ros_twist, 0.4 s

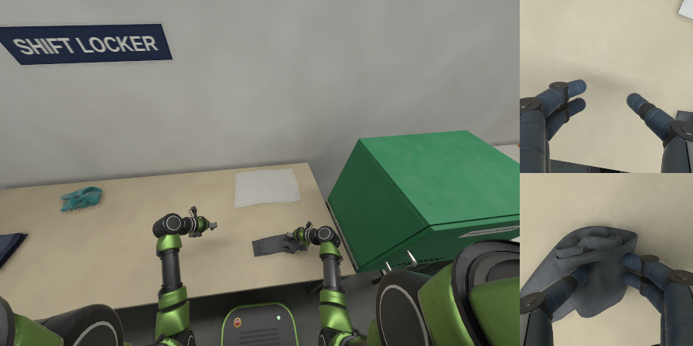R 421 -214 826, 11 16 -98, -54 -82 -19, 36, tips 0 -27 145, 12 26 147, -12 26 146. L 472 219 952, 26 1 -97, 20 -98 5, 45, tips 0 32 146, 12 -30 147, -12 -31 147. Base. Head -5 48. Camera 110 -7 1732, 67 -6 -74, -9 -100 0

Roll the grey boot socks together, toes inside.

right_twist: {linear: {x: 0.000, y: -0.003, z: -0.002}, angular: {x: 0.18, y: -0.11, z: -0.02}}
right_gripper: {position: 0.039}
right_thumb: {thumb_x: 0.000, thumb_y: -0.002, thumb_z: 0.000}
right_index: {index_x: 0.000, index_y: -0.001, index_z: -0.001}
right_middle: {middle_x: 0.000, middle_y: 0.002, middle_z: -0.001}
left_twist: {linear: {x: 0.000, y: 0.000, z: 0.000}, angular: {x: 0.00, y: 0.00, z: 0.00}}
left_gripper: {position: 0.045}
left_thumb: {thumb_x: 0.000, thumb_y: 0.000, thumb_z: 0.000}
left_index: {index_x: 0.000, index_y: 0.000, index_z: 0.000}
left_middle: {middle_x: 0.000, middle_y: 0.000, middle_z: 0.000}
cmd_vel: {linear: {x: 0.000, y: 0.000}, angular: {z: 0.000}}
head: {pan: 0.00, tilt: 0.00}
